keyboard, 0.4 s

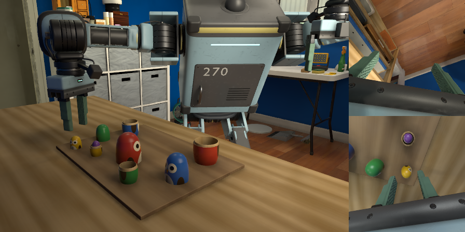R -245 205 647, -1 100 -1, -34 -1 -94, 44. L 427 78 759, 0 100 0, 100 0 6, 110. Base. Camera 281, 0 28 96, 100 0 0

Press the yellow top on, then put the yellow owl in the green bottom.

R> a5 f10 w3 e6
